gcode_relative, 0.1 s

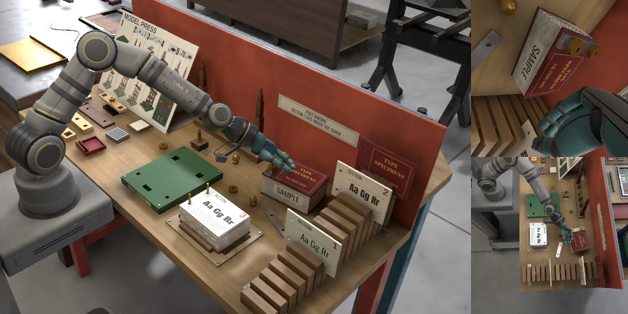R 512 -384 1038, 4 -97 -24, 84 16 -52, 9, tips 13 28 104, 18 50 106, 4 50 105. Base. Camera -235 -949 1765, 56 57 -60, 72 -69 3

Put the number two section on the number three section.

G91 G1 X8.7 Y-8.3 Z-0.1 A-0.1 B-4.1 C0.0 S9.3
